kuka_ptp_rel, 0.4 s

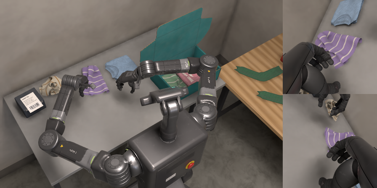R joints 84 47 -80 116 65 -65 37, 466 -106 142, 0 0 -100, 82 58 0, 47, tips 15 16 124, 21 78 125, 4 78 125, -12 79 121, -27 81 109. L joints 77 29 -70 80 73 -62 3, 596 79 123, 0 0 -100, -72 70 0, 39, tips 15 -20 124, 21 -74 125, 4 -74 125, -13 -75 121, -28 -77 109. Torso joints 285. Base. Camera -447 487 1560, 48 -36 -80, -57 -82 3

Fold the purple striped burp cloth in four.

R: PTP_REL {A1 0.04, A2 0.00, A3 0.02, A4 -0.02, A5 0.05, A6 -0.02, A7 -0.03}
R: GRIP(47.7)
L: PTP_REL {A1 0.99, A2 -1.88, A3 -1.77, A4 -3.71, A5 1.11, A6 1.66, A7 -1.38}
L: GRIP(35.3)
L: SET_thumb({thumb_x 0.1, thumb_y -0.6, thumb_z 0.0})
L: SET_index({index_x 0.0, index_y 0.9, index_z 0.0})
L: SET_middle({middle_x 0.0, middle_y 0.9, middle_z 0.0})
L: SET_ring({ring_x 0.0, ring_y 1.9, ring_z 0.0})
L: SET_little({little_x -0.1, little_y 1.9, little_z 0.0})
